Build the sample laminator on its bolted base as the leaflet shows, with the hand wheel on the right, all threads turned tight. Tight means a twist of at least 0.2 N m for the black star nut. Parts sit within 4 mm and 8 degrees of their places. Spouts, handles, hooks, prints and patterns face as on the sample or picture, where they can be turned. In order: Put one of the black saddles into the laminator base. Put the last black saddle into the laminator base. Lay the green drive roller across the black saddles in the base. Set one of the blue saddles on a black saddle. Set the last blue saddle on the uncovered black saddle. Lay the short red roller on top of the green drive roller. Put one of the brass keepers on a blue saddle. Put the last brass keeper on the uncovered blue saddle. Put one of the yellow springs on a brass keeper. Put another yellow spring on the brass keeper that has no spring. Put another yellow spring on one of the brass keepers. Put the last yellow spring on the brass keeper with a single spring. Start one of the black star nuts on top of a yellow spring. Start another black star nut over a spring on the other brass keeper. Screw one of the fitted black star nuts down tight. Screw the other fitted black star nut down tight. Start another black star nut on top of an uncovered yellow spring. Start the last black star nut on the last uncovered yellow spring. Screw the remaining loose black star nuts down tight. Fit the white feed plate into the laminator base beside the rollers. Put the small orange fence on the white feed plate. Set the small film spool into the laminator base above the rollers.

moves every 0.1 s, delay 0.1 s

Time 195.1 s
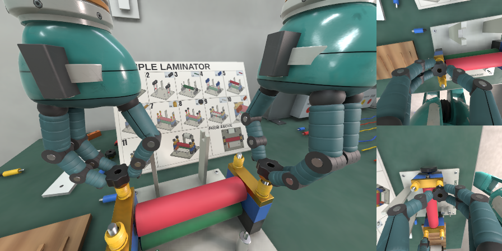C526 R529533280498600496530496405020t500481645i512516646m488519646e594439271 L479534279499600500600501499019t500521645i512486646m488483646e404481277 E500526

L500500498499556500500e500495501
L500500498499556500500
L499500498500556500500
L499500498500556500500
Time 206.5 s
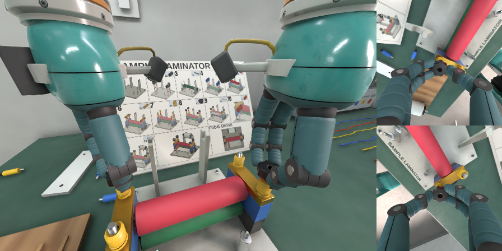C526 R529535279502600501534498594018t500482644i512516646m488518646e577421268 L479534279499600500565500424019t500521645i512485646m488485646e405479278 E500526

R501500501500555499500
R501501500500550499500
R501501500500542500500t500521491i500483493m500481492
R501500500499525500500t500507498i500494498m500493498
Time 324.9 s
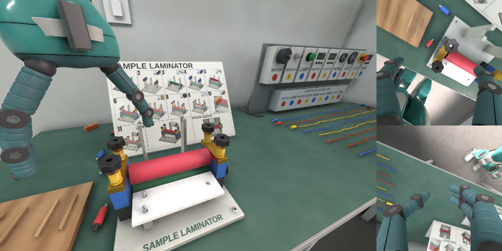C526 R599514293500600500429500429034t500474645i512525647m488525647e633444228 L468527288498600500564501577124t500571645i512431647m488429647e398466274 E500526

L445505505500471501500t500499500i500511500m500512500
L445505505500471501500t500497500i500512500m500511500
L444505506500471500500t500490500i500512500m500512500e469491460
L444505506500472500500t500489500i500512500m500512500e473490460
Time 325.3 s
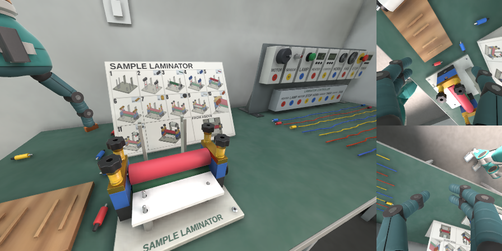C526 R599514293500600500429500429034t500474645i512525647m488525647e633444228 L444529290499600499525501597107t500568645i512445647m488443647e381464258 E500526

L444505505500472500500t500489500i500512500m500512500e479492463
L444506504500471501500t500491500i500512500m500512500e482493465
L445506505500471501500t500491500i500512500m500512500e485493467
L445505505500472500500t500491500i500512500m500512500e489493471
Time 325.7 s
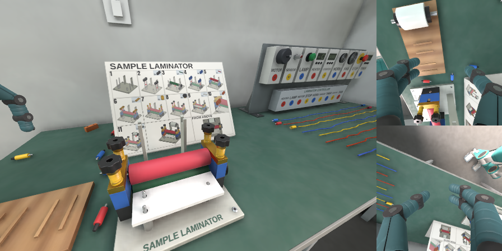C526 R599514293500600500429500430034t500474645i512525647m488525647e633444228 L420531292499600499481501598080t500555646i512459647m488457647e370461241 E500526

L444505505501472500500t500490500i500512500m500512500
L444506505500471501500t500489500i500512500m500512500
L444504505500471501500t500490500i500505500m500512500
L445505505501472501500t500489500i500505500m500505500
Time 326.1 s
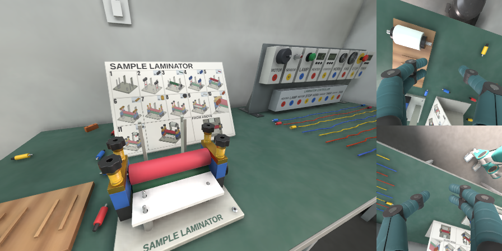C526 R599514293500600500429500429034t500474645i512525647m488525647e633444228 L396534295500600499442501581055t500543646i512472647m488470647e366458230 E500526

L445506504501472501500t500488500i500504500m500505500
L445505505500471501500t500488500
L446506505500472501500i500501500m500501500
L452511504501475501500t500495499i500505499m500505499
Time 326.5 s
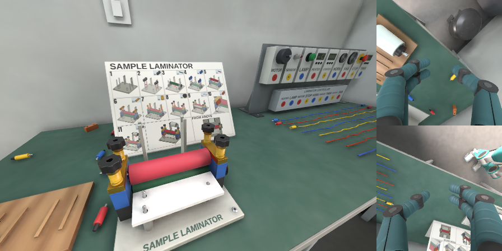C526 R598514293500600500429500429034t500474645i512525647m488525647e633444228 L372536297500600499413501549036t500530646i512477647m488476647e365458226 E500526

L461516503501480501500t500497500i500501500m500501500
L474522502500487501500t500495499i500504499m500504499
L485524501500492500500t500488497i500507498m500508498
L494520500t500498500i500499500m500499500
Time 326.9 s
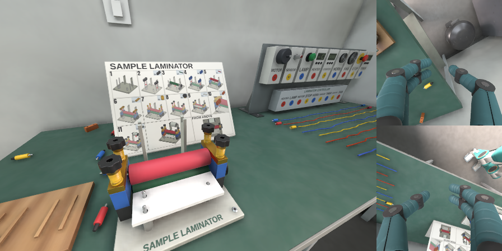C526 R599514293500600500429500429034t500474645i512525647m488525647e633444228 L357544299500600499403500524029t500525645i512479646m488479646e365462228 E500526

L499513500i500497501
L500506500
L500502500
hold
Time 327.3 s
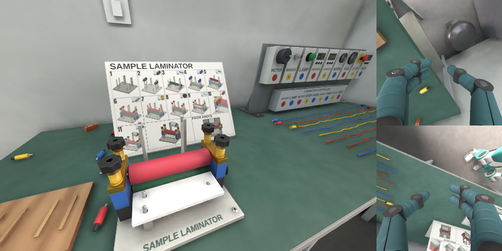C526 R598514293500600500429500429034t500474645i512525647m488525647e633444228 L356549299500600500403500523028t500524645i512478647m488478646e365465229 E500526

hold
B503500496
B512499482
B525498464
B536498448
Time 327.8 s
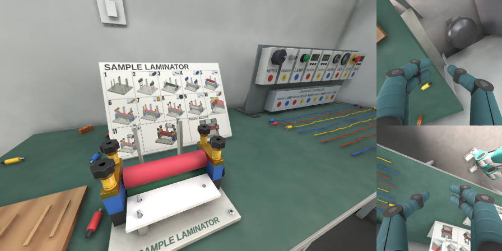C526 R599514293500600500429500430034t500474645i512525647m488525647e633445230 L356548299500600500403500523029t500524645i512478647m488478646e365465227 E500526

B541497440
B541496440
B536497448
L501498498 B526498461
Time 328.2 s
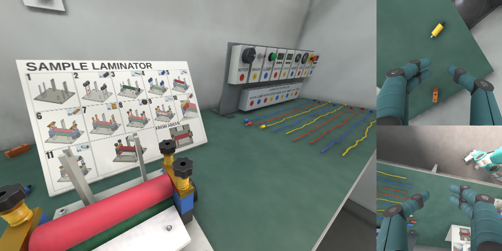C527 R599514293500600500429500430034t500474645i512525647m488525647e633444228 L356549299500600500403501523029t500524645i512478647m488478646e365464224 E500526

B514499479
hold
hold
hold
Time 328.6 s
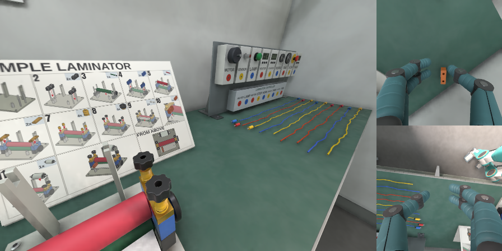C526 R598514293500600500429500429034t500474645i512525647m488525647e633444228 L356549299500600500403500523029t500524645i512478647m488478646e365465230 E500526

hold
hold
hold
hold
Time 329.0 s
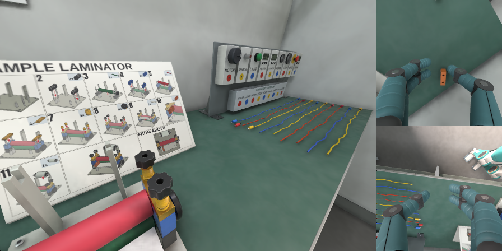C526 R598514293500600500429500429034t500474645i512525647m488525647e633444228 L356549299500600500403500523029t500524645i512478647m488478646e365464229 E500526

L500500500
L500501504
L500503509
L500504517
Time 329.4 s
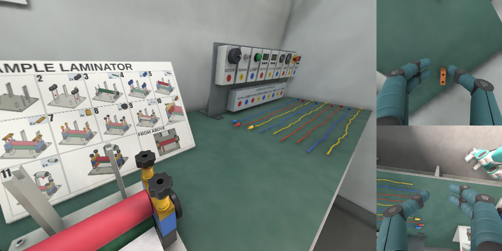C526 R598514293500600500429500429034t500474645i512525647m488525647e633444228 L356549300500600500403500523029t500524645i512478647m488478646e365465230 E500526

L500505524500499500500
L500506527
L500507526500499501500
L500505520
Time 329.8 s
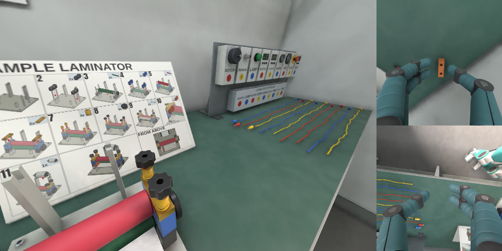C526 R598514293500600500429500429034t500474645i512525647m488525647e633444228 L356551310501600500402501522029t500524645i512478647m488478646e368470238 E500526

L500503512
L499501505
hold
L500500500
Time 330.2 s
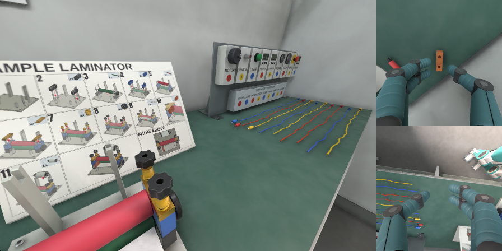C526 R598514293500600500429500429034t500474645i512525647m488525647e633444228 L356552315500600500402500522029t500524645i512478647m488478646e371474244 E500526

hold
L500501500
L499507499500499500500
L499515499
L500522498501499500500
L500525498501499500500t500496500i500505500m500503500
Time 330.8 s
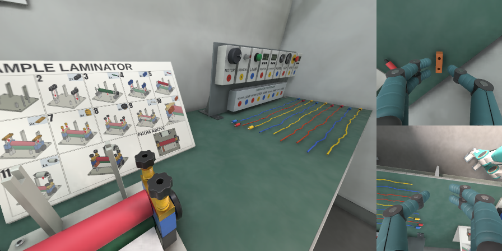C526 R599514293500600500429500430034t500474645i512525647m488525647e633444228 L356556314500600500402500521029t500524645i512478647m488478646e371475245 E500526

L500520498m500504500
L500511500t500495500i500506500m500504500
L500505500t500496500i500506500m500504500
L500503500t500496500i500505500m500504500
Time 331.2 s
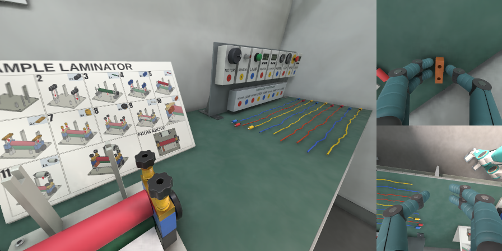C526 R598514293500600500429500429034t500474645i512525647m488525647e633444228 L356564314500600500402500520021t500520645i512482647m488481646e371479245 E500526

L500502500t500496500i500506500m500504500
Lt500496500i500506499m500504500
Lt500501500i500501499m500504500
Lt500501500m500504500
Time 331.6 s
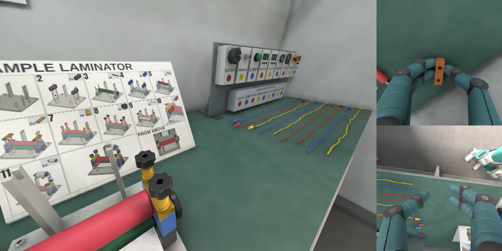C526 R599514293500600500429500429034t500474645i512525647m488525647e633444228 L356565314500600501402500520013t500516645i512487647m488485646e372480246 E500526

Lt500496499i500504499m500502500
Lt500487495i500509497m500506497
Lt500481492i500514495m500511495
L500496500t500480491i500516493m500513494
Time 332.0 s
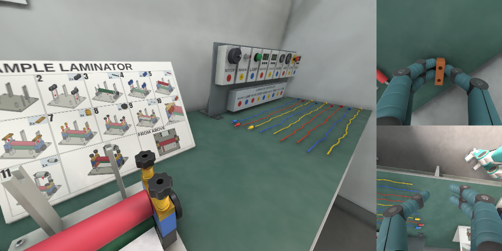C526 R599514293500600500429500429034t500474645i512525647m488525647e633444228 L356565314500600501402500520011t500516645i512488647m488487647e372480246 E500526

L501489500
L503480498500499500500t500482492
L507473495
L514468489500498499500
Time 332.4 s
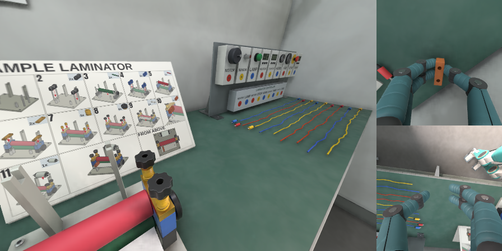C526 R598514293500600500429500429034t500474645i512525647m488525647e633444228 L356560314500600501402500519010t500514645i512488646m488487646e371477244 E500526

L522466483500498499500
L529468477500497500500
L534470473500497500500
L537471472500496499500
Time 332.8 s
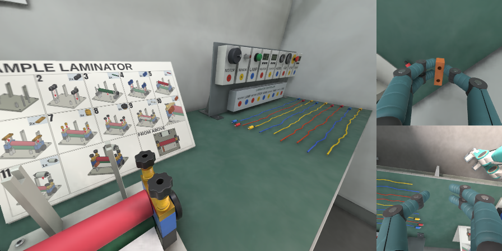C526 R599514293500600500429500429034t500474645i512525647m488525647e633444228 L365546306500600501401500516010t500514645i512488646m488487646e367466234 E500526

L537471472499496499500
L537471471499496499500
L537471472500496499500
L538473474500496499500
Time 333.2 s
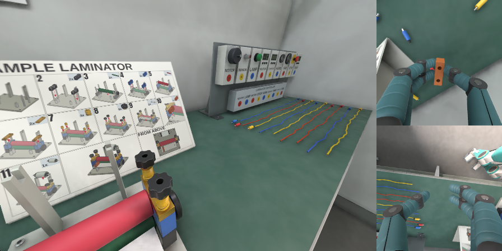C526 R599514293500600500429500430034t500474645i512525647m488525647e633444228 L381534294500600501401500510010t500514645i512488646m488487646e365456223 E500526

L539475479499497499500
L542481488499497499500
L545486500499496499500
L548492510499496499500
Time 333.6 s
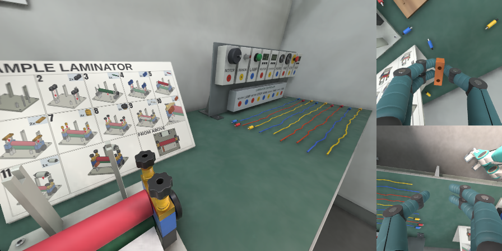C526 R598514293500600500429500429034t500474645i512525647m488525647e633444229 L398523284500600501400500505010t500514645i512488646m488487646e365452218 E500526

L549495518500496500500e508512543
L550497521500496500500e513510548
L550498521500497499500
L545499519500497499500
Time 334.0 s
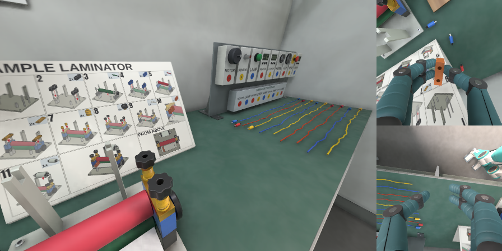C526 R598514293500600500429500429034t500474645i512525647m488525647e633444228 L419520290500600500400500499010t500514645i512488646m488487646e369457235 E500526

L538497516500497499500
L527498511
L516500507500499500500
L507500503
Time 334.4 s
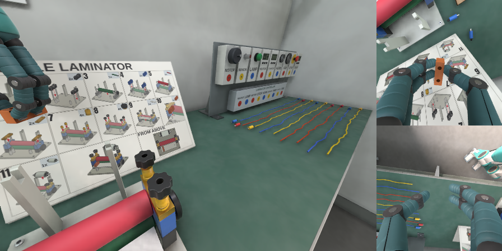C526 R598514293500600500429500429034t500474645i512525647m488525647e633444228 L435519297500600500400500495010t500514645i512488646m488487646e376460251 E500526

hold
Lt500483492i500517492
L500500500
B500500501
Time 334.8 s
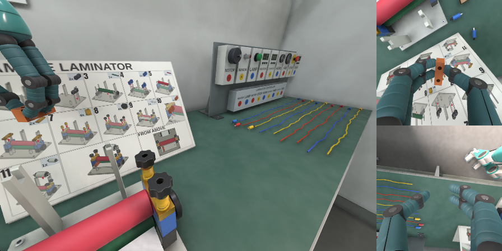C526 R599514293500600500429500429034t500474645i512525647m488525647e633444228 L437519298500600500400500495010t500514645i512488646m488487646e377461253 E500526

B497497507
B494491517
B489485530
B485479542
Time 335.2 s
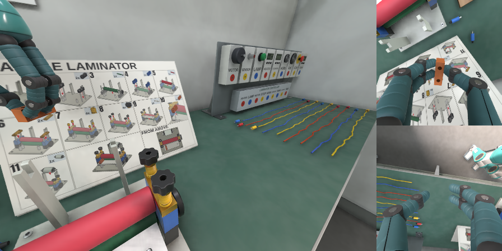C526 R599514293500600500429500430034t500474645i512525647m488525647e633444227 L437519298500600500400500495009t500514645i512488646m488487646e378461255 E500526

B482473552
B480469560
B478466567
L501500500 B477464571
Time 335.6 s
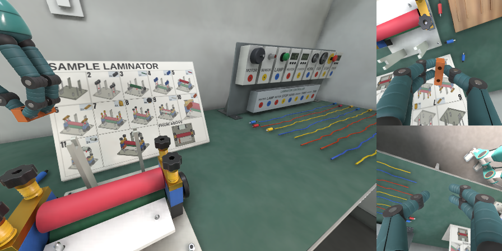C526 R599514293500600500429500429034t500474645i512525647m488525647e632444226 L437519298500600500400500495009t500514645i512488646m488487646e377461258 E500526

B477463573
B477464572
B478466569
B479468563
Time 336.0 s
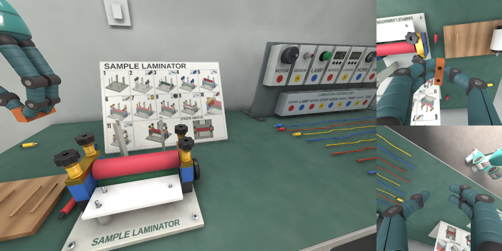C526 R598514293500600500429500429034t500474645i512525647m488525647e632444227 L437519298500600500400500495009t500514645i512488646m488487646e377461258 E500526

B481472556
B484476547
B488482536
B492488524
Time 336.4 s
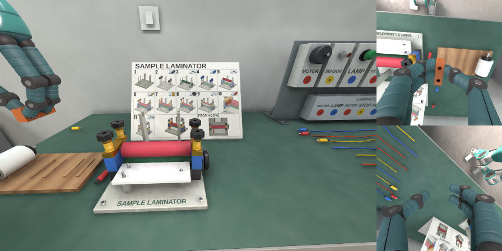C526 R598514293500600500429500429034t500474645i512525647m488525647e632444228 L437519298500600500400500495009t500514645i512488646m488487646e377461256 E500526

B496495512
hold
hold
hold
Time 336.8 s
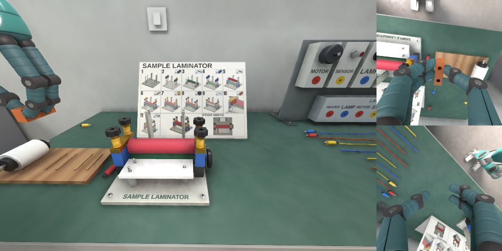C526 R598514293500600500429500429034t500474645i512525647m488525647e633444229 L437519298500600500400500495009t500514645i512488646m488487646e377461253 E500526

hold
hold
hold
hold
L501497500
